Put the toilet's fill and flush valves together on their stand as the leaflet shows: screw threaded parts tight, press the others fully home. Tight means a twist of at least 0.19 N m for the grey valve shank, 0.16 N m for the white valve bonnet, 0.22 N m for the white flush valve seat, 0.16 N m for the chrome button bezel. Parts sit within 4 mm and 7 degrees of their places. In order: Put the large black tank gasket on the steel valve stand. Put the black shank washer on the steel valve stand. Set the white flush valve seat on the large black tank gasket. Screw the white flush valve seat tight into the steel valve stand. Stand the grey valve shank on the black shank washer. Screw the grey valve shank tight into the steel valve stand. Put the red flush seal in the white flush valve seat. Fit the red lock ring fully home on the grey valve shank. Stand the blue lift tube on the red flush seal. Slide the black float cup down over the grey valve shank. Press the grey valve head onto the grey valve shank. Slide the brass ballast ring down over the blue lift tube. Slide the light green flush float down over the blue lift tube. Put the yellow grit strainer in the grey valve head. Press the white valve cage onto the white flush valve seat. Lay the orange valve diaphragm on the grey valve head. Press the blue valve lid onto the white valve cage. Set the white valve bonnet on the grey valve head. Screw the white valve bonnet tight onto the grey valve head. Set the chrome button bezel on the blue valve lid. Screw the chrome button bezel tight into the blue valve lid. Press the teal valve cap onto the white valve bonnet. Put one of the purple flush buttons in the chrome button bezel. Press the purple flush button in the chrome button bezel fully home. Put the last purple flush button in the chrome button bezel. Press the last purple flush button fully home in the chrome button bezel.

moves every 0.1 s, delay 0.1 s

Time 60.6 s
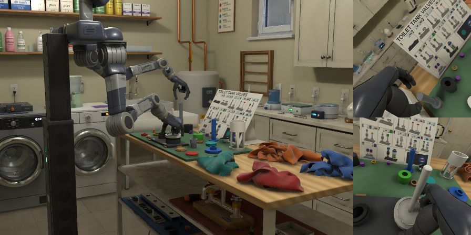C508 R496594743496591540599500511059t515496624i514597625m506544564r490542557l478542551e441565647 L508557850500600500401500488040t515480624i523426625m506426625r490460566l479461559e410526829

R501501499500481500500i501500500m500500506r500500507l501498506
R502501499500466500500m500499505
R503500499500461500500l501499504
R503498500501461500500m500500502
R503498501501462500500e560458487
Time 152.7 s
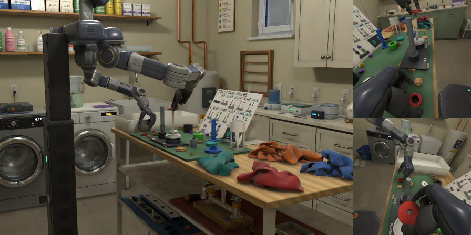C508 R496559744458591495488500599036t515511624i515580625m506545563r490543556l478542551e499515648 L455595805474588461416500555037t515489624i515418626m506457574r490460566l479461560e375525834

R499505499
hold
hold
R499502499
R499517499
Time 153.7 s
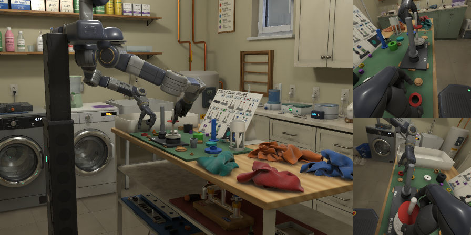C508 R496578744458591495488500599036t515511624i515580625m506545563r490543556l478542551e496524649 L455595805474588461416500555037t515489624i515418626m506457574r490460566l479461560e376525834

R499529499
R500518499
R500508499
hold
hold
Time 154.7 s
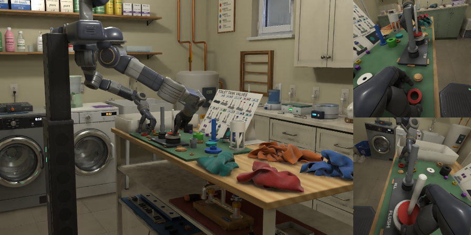C508 R496591744458591495488500599038t515509624i515581626m506545563r490543556l478542551e494530652 L455603805474588460416500555030t515484624i515423626m506457574r490460566l479461560e377529833

R499476499t500493500i500509500m500499503r500499502l500499501 Lt500501500i500499500m500499500r501500500l501500500
R499482499t500495500m500499507r500497503l501498505 Lt499505501i499494501m500500501r500500501l500500501
R499493499m500498507r500498506l500499504 Lt499505501
Rt500499500m500499507r500499504l501498504 Li499499500
Rm500500505l501499504
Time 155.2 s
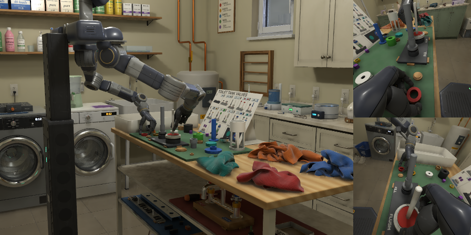C508 R496584744458591495488500599049t515503624i515591626m506543568r490540559l478540554e495528650 L455604805474588461416500555027t515482624i515423626m506456574r490460566l478461559e377530832

Rm500501504r500500502l501499504 Lt499496500i500504500
Rl500501503 Lt499495500i500505500
Rr500500502l500500502 Li500505500
Rr500500502l500500501 Lt499495500i500506500
Lt499495500i500505500
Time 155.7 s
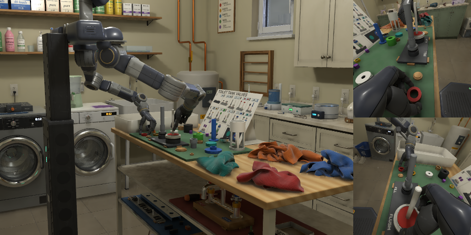C508 R496584744458591495488500599049t515503624i515591626m506544574r490541563l479539559e495528650 L455604805474588461416500555024t516480625i515427625m506457574r490460566l478461560e377530832

Rr500500502 Lt499495500i500506500
Lt499496499i500503499
Lt500492498i501507498m500500499r500500499l501500499
Lt500487497i501511497m500500497r500500497l501500497
hold
Lt500489498i501509498m500500497r500500497
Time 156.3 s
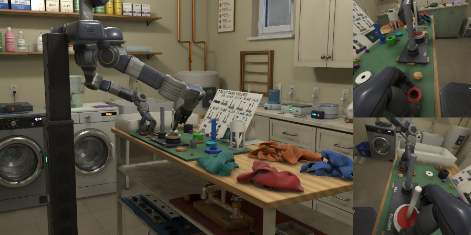C508 R496584744458591495488500599049t515503624i515591626m506544574r490540566l479539559e495528650 L455604805474588461416500555021t516479624i515431625m506457573r490460565l479461559e377530832

Lt500488498i502510498m500500497r500500497l501499497
Lm500500497
Lt500491499i501507499m500500497r500500497
Lt500490498i501508498m500500497r500499497l500500498
R501497500t500504500i500496500 L500497499t500488498i501510498m500500497l500500498
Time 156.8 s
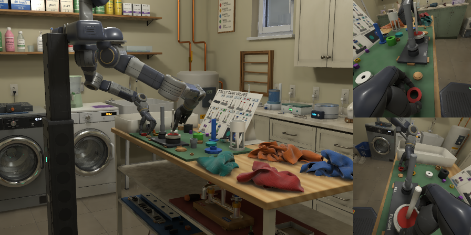C508 R496584744458591495488500599049t515503624i515591626m506544574r490540566l479539559e495528650 L455604805474588461416500555020t516479625i515431625m506457568r490460560l479460554e377530832

R507486502500502499500t500512500i500489500e506489501 L501481498m500500497r500499497l500500498
R516474505500505497500t500512500i500489500e509482501 L502463496t500492499i500507499m500500497l500499498e496481509
R527471510500508494500t500511500i500489500e510480505 L506453490t500495499i500504499m500499499r500499499l500499499e498475511
R536474515501510491500t500502500i500497500e510481509 L510450485m500499501r500499501l500499501e504475510
R540479517501512489500t500506499i500493499m500500498r500500498l500500498e510481512 L515450480i501505499e510476510
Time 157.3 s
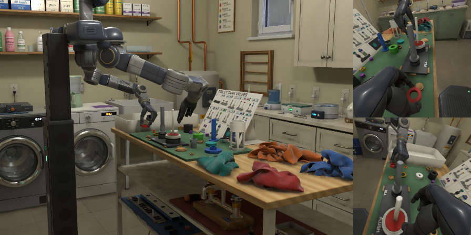C508 R506574748464593498497500600030t515515624i515578626m506544574r490540566l479539559e498521651 L457588802474588461416500555021t515478625i515430625m506456564r490459557l478459552e376523835

R541483518500513489500t500502500i500498500m500500501r500500501l501500500e510481513 L519452476t501495499m500500502e515478508
R540486518499513489500t500499500m500500501 L521455473r500500501l500501501e519478507
R539487519499514488500t500503500i500495500m500499500r499500500 L522457471e524479505
R540489519498514488500t500501500i499500500m499500500r499500500l500500501 L524460469e528481503
R541492520498513489500i500501500m499500500 L525463467e533480501
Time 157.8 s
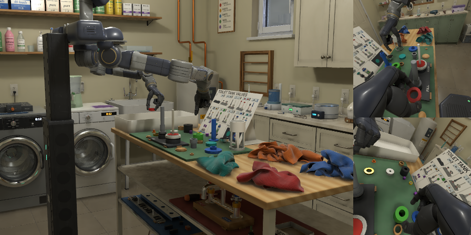C508 R529566758484599503521500598025t515518624i515573625m506543574r490540566l479539559e503510658 L468563789474588461416500555021t516478624i515430625m506456566r490458559l478460553e384510840

R543496521497512490500m500500501 L528468464e537483498
R542501521497511491500 L529476464e538487495
R529511515498507493500 L521496473e529497494
R515519507499504496500 L512512483
R505515501 L504512492t500494499i501507499
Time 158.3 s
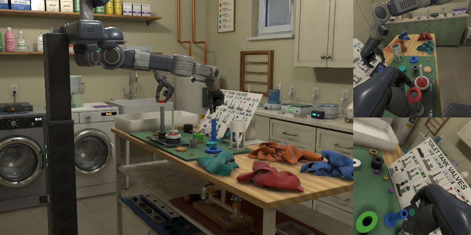C508 R550568768499600500538501592025t515519624i515575625m506543575r490540566l479539560e505505674 L482554772474588461416499555021t516478624i515430625m506456566r490458559l478460553e402502838

Lt500495499i500505499
L498500499
R498499499
Li501505499m500500501
hold
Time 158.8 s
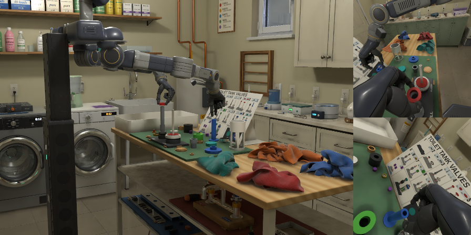C508 R551570768500600500539500592025t515519624i515575625m506543575r490540566l479539560e505507676 L482556771474588461416500555021t516478624i515430625m506456566r490458559l478460553e404504837

L499501500
L498502500
L498503500
L498504499
L499505499
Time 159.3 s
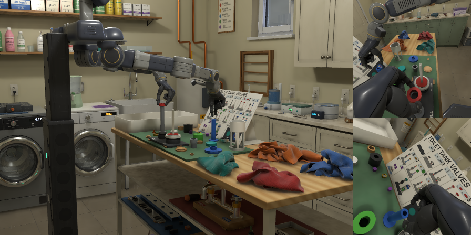C508 R551571768500600500539500592025t515519624i515575625m506543575r490540566l479539560e505507676 L482557771474588461416500555021t516478624i515430625m506456567r490458559l478460553e403505837

L499505499
L499504499
L499502500
hold
hold
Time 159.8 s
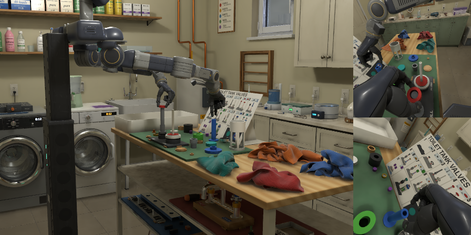C508 R551571768500600500539500592025t515519624i515575625m506543575r490540566l479539560e505507676 L482559771474588461416500555021t516479624i515430625m506456567r490458559l478460553e403506837

L499519499
L499538499e503520495
L499545500e502524494
L499542500i500506499e503523493
L499531499i500505499
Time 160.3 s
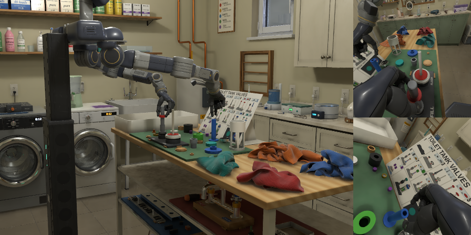C508 R551571768500600500539500592025t515519624i515575625m506543575r490540566l479539560e505507676 L482575771474588460416500555021t516479624i515430625m506456567r490458559l478460553e404513836

L499518499
L499508500
hold
hold
Lt500496500i501504500
Lt500499500i500501500
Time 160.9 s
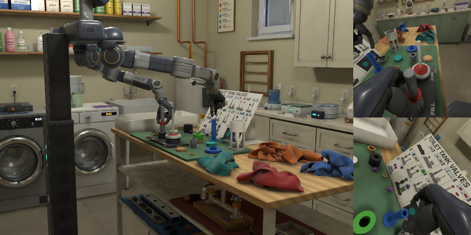C508 R551570768500600500539500592025t515519624i515575625m506543575r490540566l479539560e505507676 L482582771474588461416500555021t516479624i515430625m506456567r490458559l478460553e404519834

Lt500501500i500499500
Lt500502500i500498500
Lt500503500i500497500
hold
Li500497500m500500502r500500502l500500502
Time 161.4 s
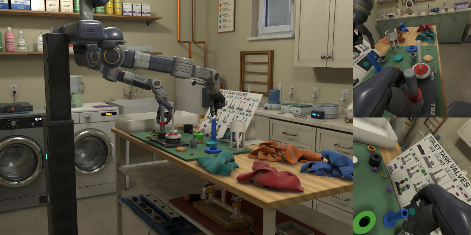C508 R551571768500600500539500592025t515519624i515575625m506543575r490540566l479539560e505507676 L482582771474588461416500555024t516481624i515428625m506456567r490458559l478460553e404519834

Lt499500500m500501504r500501504l500500503
Lt499500500m500501505r500501505l500500503
L499498499m500500505r500501505
L499497499r500501503l500500502
L499493500
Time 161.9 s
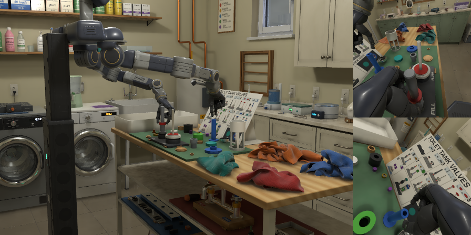C508 R551571768500600500539500592025t515519624i515575625m506543575r490540566l479539560e505507676 L482581771474588461416500555027t515482625i515425625m506457573r490460565l478460557e404519834

L499490501
L499492501r500500501l501501502
hold
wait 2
Lt500491500i500509500
Lt500497500i500502500
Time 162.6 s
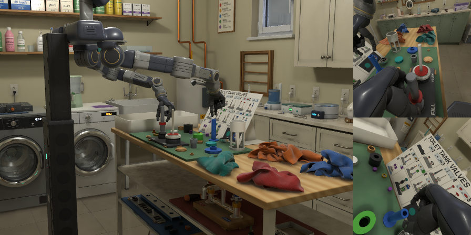C508 R551571768500600500539500592025t515519624i515575625m506543575r490540566l479539560e505507676 L482579772474588461416500555027t515482625i515425625m506456574r490460566l479461560e404517834

L500499500t500495499i500505499m500500498r500500498l500500498
Lt500496500i500506500m500500501r499500500l501500500
Li500505500m500500501l500500501
Li500504500r500500501l500500501
Lt500496500i500503500
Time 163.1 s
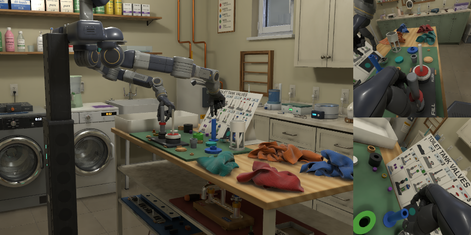C508 R551571768500600500539500592025t515519624i515575625m506543575r490540566l479539560e505507676 L482578772474588461416500555015t515474624i515433625m507456574r490460566l479461559e404517834

Lt500496499i500505499m500500499r500500499l500500499
Lt500497500i500502500m499500500r500499500l501500500
Lt500497499i500503499m500500499r500500499l500500499
L499501499t500497499i501503499m500500497r500500498l500500498
L499504499t500496499r500500497
L499507499m500500497r500500497l501500497
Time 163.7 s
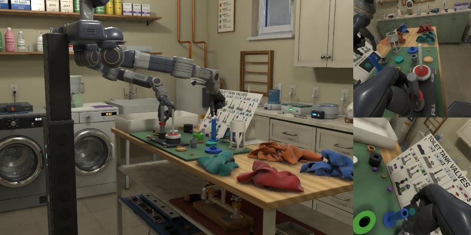C508 R551571768500600500539500592025t515519624i515575625m506543575r490540566l479539560e505507676 L482579772474588461416500555009t516470624i515437625m506456573r490460565l479461559e404517834

L498508499i500502500m500500497r500500497l501499498
L498511499r500499498
L498514499l500499499
L498514499
hold
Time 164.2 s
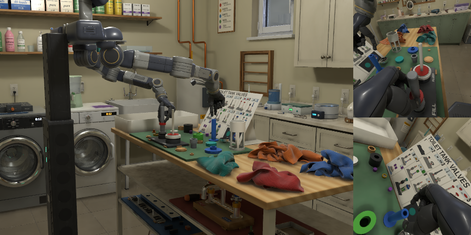C508 R550570768500600500539500592025t515519624i515575625m506543575r490540566l479539560e505507676 L483580772475588460416501554008t517470624i516438625m507456569r490459562l479460555e404519834

hold
R501512500t500505500i500495500 L497506499t499498500e501497501
R501523500 L497499499t499500500i500499500
R500522500t500501500i500499500 L498497499t500502500i500499500
R498512500t500505499i500495499m500500499r500500499l500500499 L498494499t500503500i500497500
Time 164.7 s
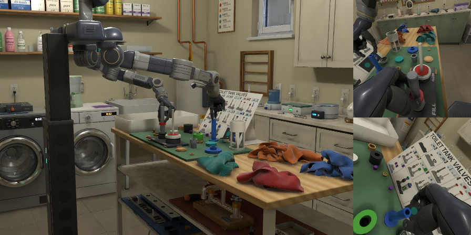C508 R551576768499600500539500592020t515522624i515572626m506543575r490540566l479539560e504510677 L483580772474588461416500555009t517470624i516437625m507456569r490459561l479460555e404517834

R497504499t500501500i500498500r501500500 L497484498t500504500i500496500
Rt500503499i500495499 L497476498t500507500i500492500m500500501r500500501l500500501
Rt501506499i501493499m500500498r500500498l500501498 L499482499t499507500i499493500m500500502r500500502l500500502
Rt500499500i500501500m500501501r500500501l500500501 Lt498505500i499494500m500500504
Rt500498501r500500501 L500499499m500500504r500500502l500500502
